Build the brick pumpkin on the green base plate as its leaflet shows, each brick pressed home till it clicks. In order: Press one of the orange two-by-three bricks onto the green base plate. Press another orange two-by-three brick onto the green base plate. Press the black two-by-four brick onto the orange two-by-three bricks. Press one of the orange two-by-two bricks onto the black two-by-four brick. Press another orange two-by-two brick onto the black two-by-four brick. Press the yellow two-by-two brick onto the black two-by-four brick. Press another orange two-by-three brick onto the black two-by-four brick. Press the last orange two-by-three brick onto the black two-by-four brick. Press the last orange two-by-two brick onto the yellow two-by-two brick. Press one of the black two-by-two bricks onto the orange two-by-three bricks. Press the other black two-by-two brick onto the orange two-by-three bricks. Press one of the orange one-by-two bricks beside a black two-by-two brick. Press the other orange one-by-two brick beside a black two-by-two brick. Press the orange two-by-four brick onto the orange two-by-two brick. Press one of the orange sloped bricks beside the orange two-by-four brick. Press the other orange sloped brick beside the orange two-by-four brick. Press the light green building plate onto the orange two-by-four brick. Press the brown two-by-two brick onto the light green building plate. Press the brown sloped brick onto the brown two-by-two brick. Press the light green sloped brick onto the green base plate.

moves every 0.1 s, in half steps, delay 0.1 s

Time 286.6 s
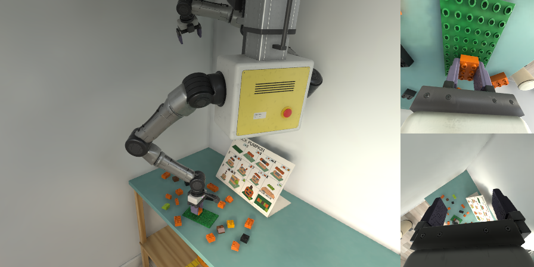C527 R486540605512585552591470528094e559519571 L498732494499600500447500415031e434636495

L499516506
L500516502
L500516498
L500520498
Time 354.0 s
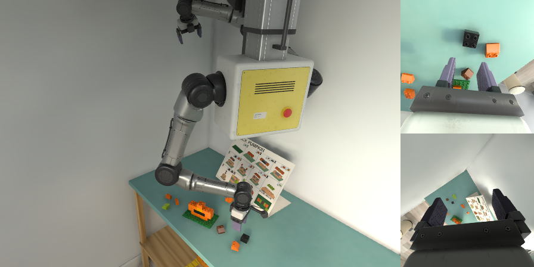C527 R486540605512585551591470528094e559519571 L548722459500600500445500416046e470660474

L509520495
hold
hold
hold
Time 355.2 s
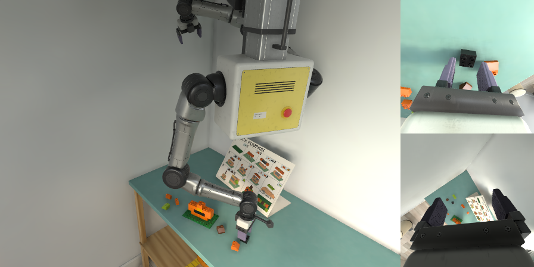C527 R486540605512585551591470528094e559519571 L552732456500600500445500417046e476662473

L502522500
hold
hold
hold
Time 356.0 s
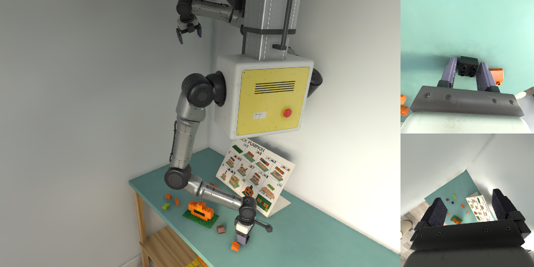C527 R486540605512585552591470528094e559519571 L552738456500600500445500416038e478662473

L500500500500500500466
hold
hold
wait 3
L498480500
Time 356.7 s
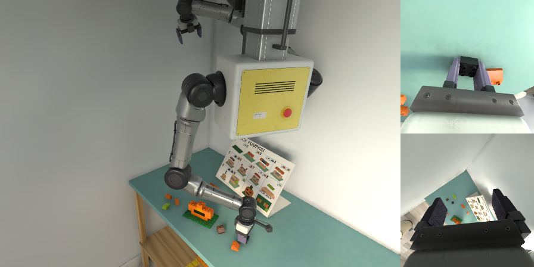C527 R486540605512585552591470528094e559519571 L552738456500600500445500416031e478662473

L491458505
L463440525e448486521
L433434548e418476534
L403440567500498500500e396462540
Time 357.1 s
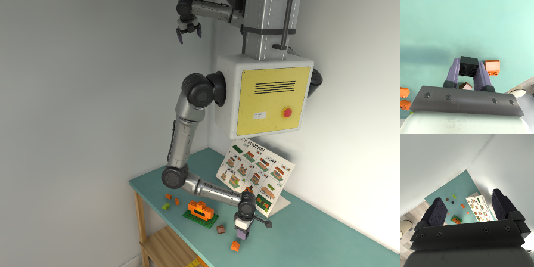C527 R486540605512585551591470528094e559519571 L550730457500600500445500416031e473661474

L390452576e388450539
L386460581500498500500e386440539
L383462583e390430536
L384462581500496500500e393422530
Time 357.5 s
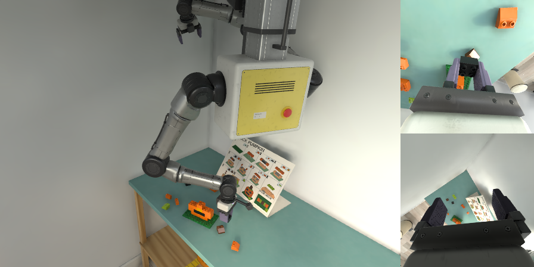C527 R486540605512585552591470528094e559519571 L529719472500600499446500416031e451651482

L386462579
L388462578
L397468572
L425490553500498502500
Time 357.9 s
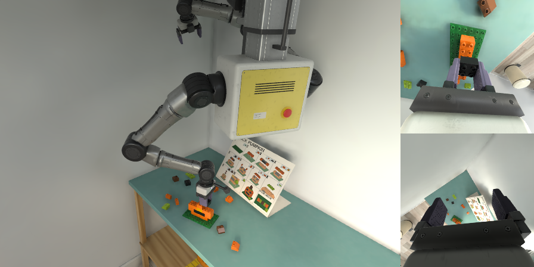C527 R486540605512585552591470528094e559519571 L506711488501600499448500415031e430634487

L459514530
L487524511
L496520504
L498512500
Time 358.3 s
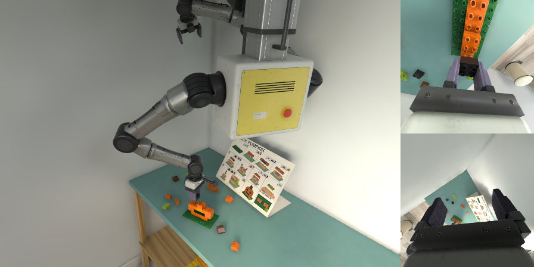C527 R486540605512585552591470528094e559519571 L495712496500600499448499414031e424627488

L500508500
hold
hold
hold
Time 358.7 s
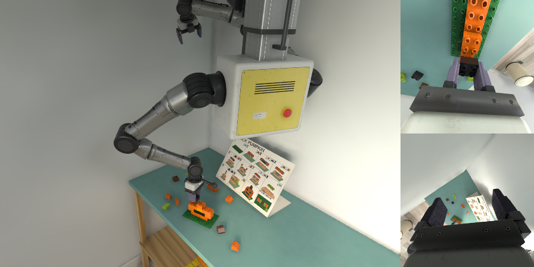C527 R486540605512585551591470528094e559519571 L495714496500600499448499414031e424628488

L500508500
L500514500
L500520500
L500520500
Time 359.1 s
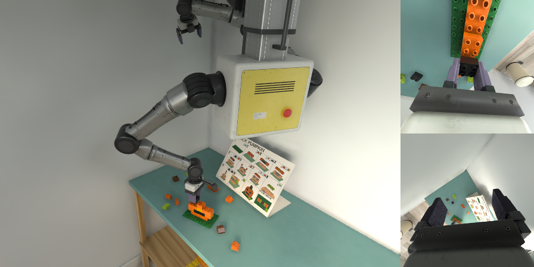C527 R486540605512585551591470528094e559519571 L495716496500600499448499414031e425628488

L502520498
L502518498
L502516498
L500516500
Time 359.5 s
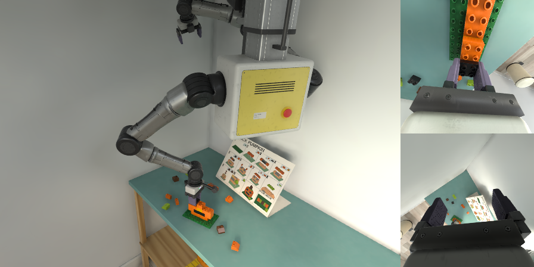C527 R486540605512585551591470528094e559519571 L495720496500600499448499414031e426630488

L500514500
L500514500
hold
L500510500
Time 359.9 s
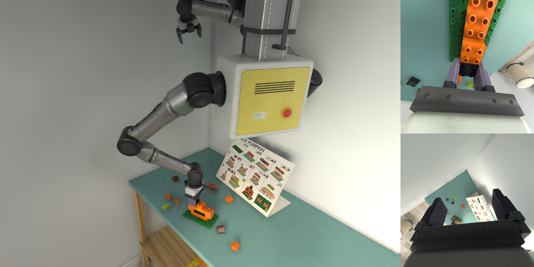C527 R486540605512585552591470528094e559519571 L495722496500600499448499414031e427631488

hold
hold
L500504500500500500512
L500500500500500500515
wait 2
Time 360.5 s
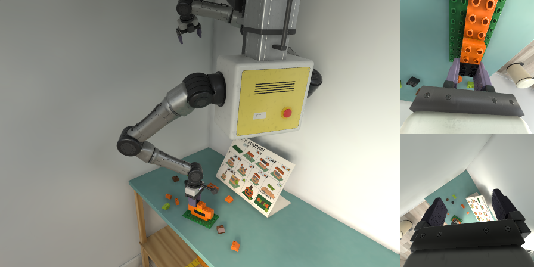C527 R486540605512585551591470528094e559519571 L495722496500600499448500414031e427631488

hold
hold
hold
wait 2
L500482500
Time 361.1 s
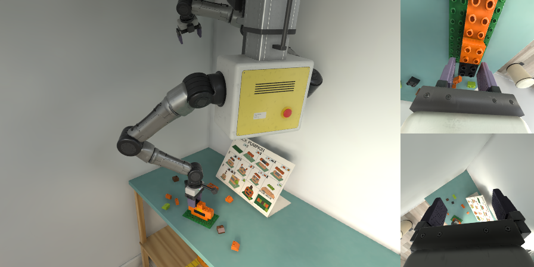C527 R486540605512585552591470528094e559519571 L495722496500600499448499414046e427631488

L500460502500502500500e485480505
L498426504502508500500e475466506
L497400512502514500500e467456509
L492398541500520500500
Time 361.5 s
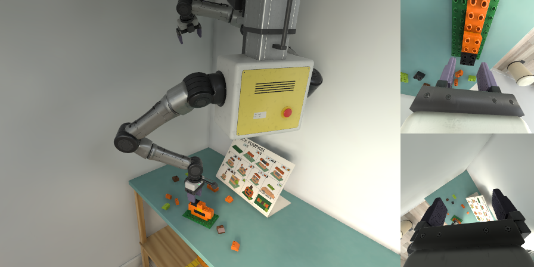C527 R486540605512585552591470528094e559519571 L495711496500600500445500416046e424627488

L484414577498524500500
L479448611500528500500
L476480624500530500500
L477498630500532500500
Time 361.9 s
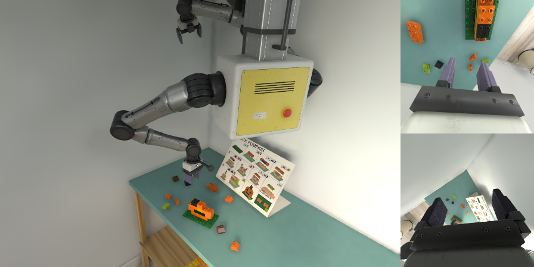C527 R486540605512585552591470528094e559519571 L492696513500600500431500427046e419617496

L477502634500534500500
L475510632500534500500
L476526624500532500500e527476575
L480558605500530500500
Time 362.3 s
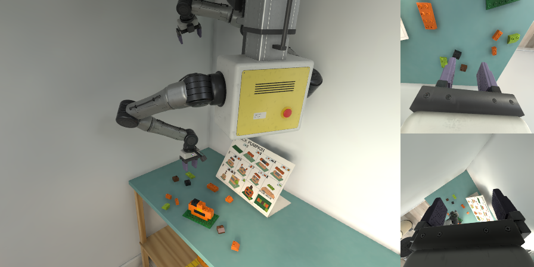C527 R486540605512585552591470528094e559519571 L487698540500600500416500445046e421610512

L484588581500528500500
L492610545500524500500
L498612520502520500500
L500592504502512500500
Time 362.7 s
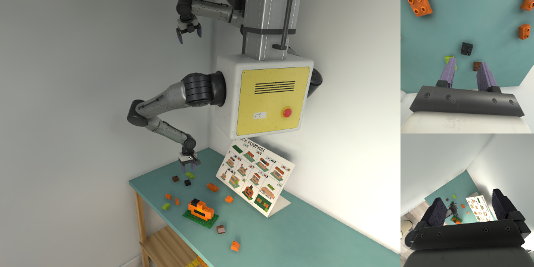C527 R486540605512585552591470528094e559519571 L485716555500600499408500462046e431614523

L500562498502506500500
L498528498
hold
L500500500500500500500
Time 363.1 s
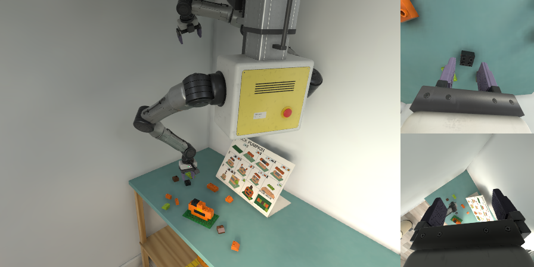C527 R486540605512585551591470528094e559519571 L485727555500600500406500466046e437621524

hold
hold
L500510498
L500522498
L500540498
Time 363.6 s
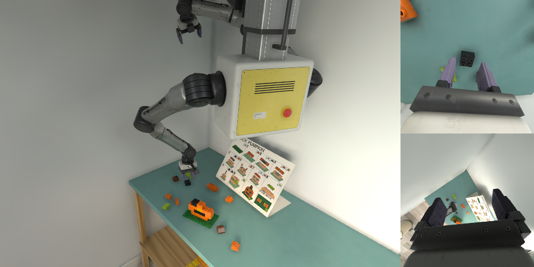C527 R486540605512585552591470528094e559519571 L484728555500600500406500466046e437622524

L500548500500498500500
L500544500
L500530500
L500514500
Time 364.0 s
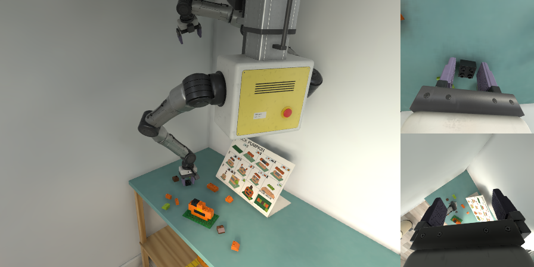C527 R486540605512585551591470528094e559519571 L485737554500600500406500465046e442627524

L500504500
hold
L498500500500500500460
L500500500500500500460
L500500500500500500460
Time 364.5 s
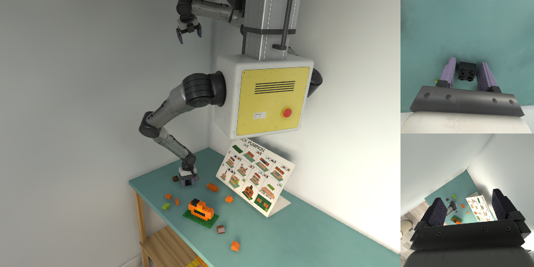C527 R486540605512585552591470528094e559519571 L484738554500600500406500465045e443628524

L500500500500500500460
hold
hold
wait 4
L500484500
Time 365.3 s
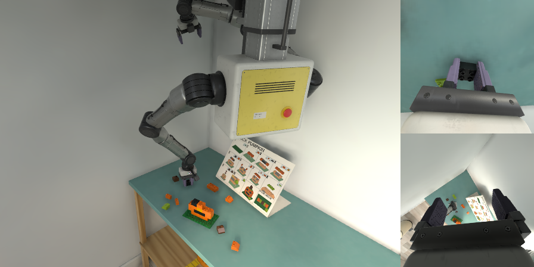C527 R486540605512585552591470528094e559519571 L484738554500600500406500465031e443628524

L503466494500496500500
L511444471500490500500
L524434440500482500500
L537442409500476500500
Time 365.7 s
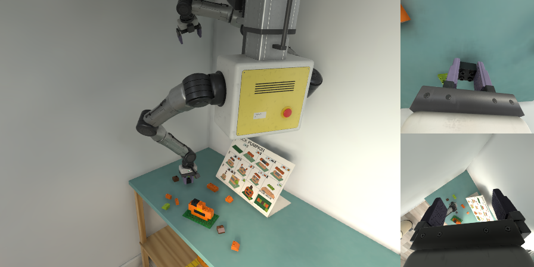C527 R486540605512585552591470528094e559519571 L485731552500600500407500462031e439625522

L545458390498470500500e471506449
L550466382498466500500
L550466382500464500500
L548466380500462500500
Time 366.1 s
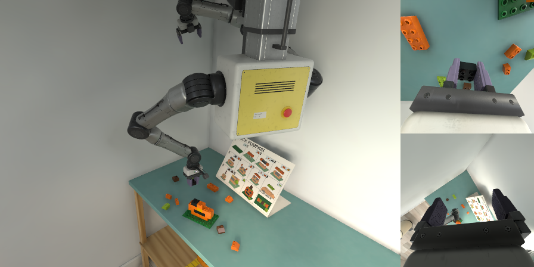C527 R486540605512585552591470528094e559519571 L493721532500600500417500445031e432625512

L548468378500462500500
L550468380500464500500
L550468382498468500500
L547470386498472500500
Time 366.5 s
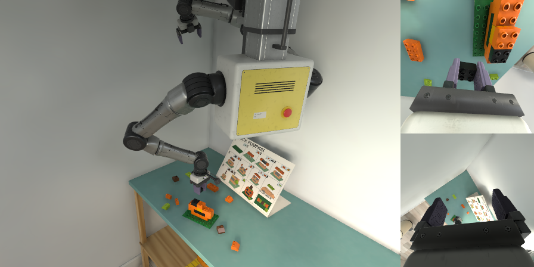C527 R486540605512585551591470528094e559519571 L503714508500600500434500425031e431632497

L542476398500476500500
L529496426500484500500
L516516461
L505524488500498500500e510510499
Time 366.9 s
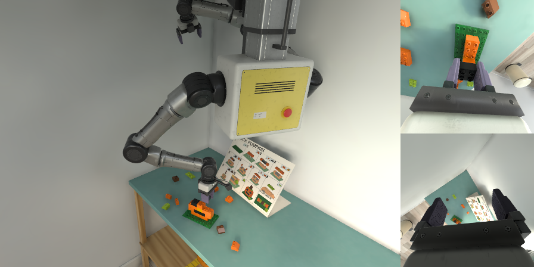C527 R486540605512585551591470528094e559519571 L511710487500600500448500415031e434638484

L502518496
L500512498
L500508500
hold
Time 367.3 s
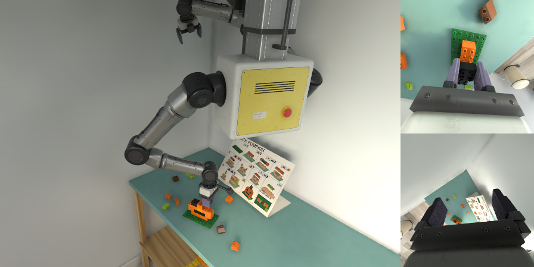C527 R486540605512585551591470528094e559519571 L512713486500600500448500414031e435640484

hold
hold
L500508500
L500514500500502500500
L500520500
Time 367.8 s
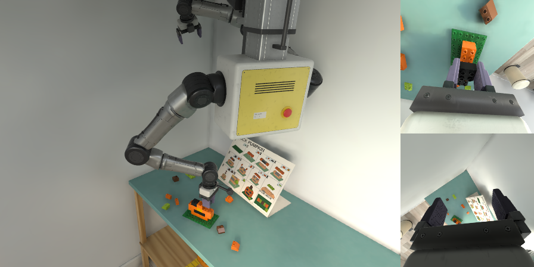C527 R486540605512585552591470528094e559519571 L512715486500600500448500414031e435640484

L498520500
L498520500
L498518502
L498516502
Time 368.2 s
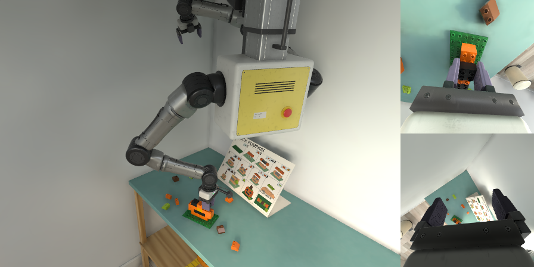C527 R486540605512585551591470528094e559519571 L512719486500600500448500415031e436641484

L500514502
L500514500
L500514500
L500514500
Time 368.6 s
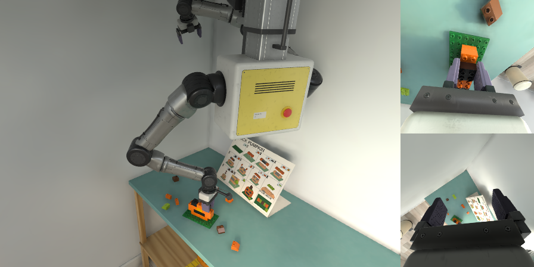C527 R486540605512585551591470528094e559519571 L512721486500600500448500415031e437641484

hold
hold
L500504500500500500511
L500500500500500500515
hold
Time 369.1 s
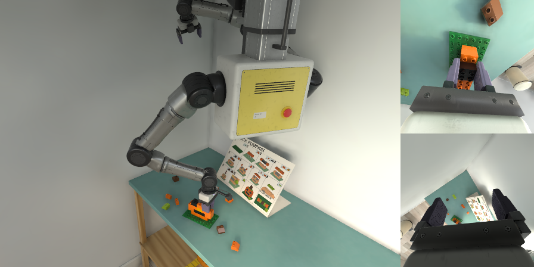C527 R486540605512585551591470528094e559519571 L512722486500600500448500415032e437642484

hold
hold
L500498500
hold
hold
